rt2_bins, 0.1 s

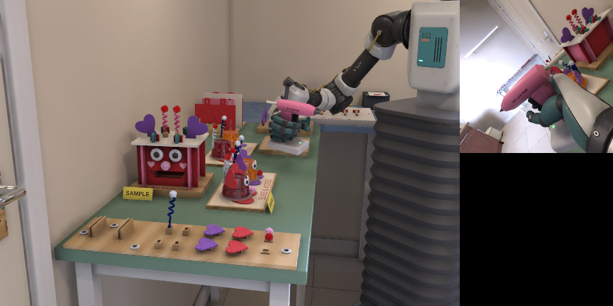R 426 -156 138, 3 99 -15, 100 -2 4, 1, tips 15 20 124, 20 34 104, 5 37 103, -8 25 74, -16 24 83. Base. Camera 1346 811 434, -56 -78 -27, -81 58 0

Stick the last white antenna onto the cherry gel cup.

0 139 118 143 117 123 121 253 128 128 128 128 128 128 128 128 128 128 128 128 128 128 128 128 128 128
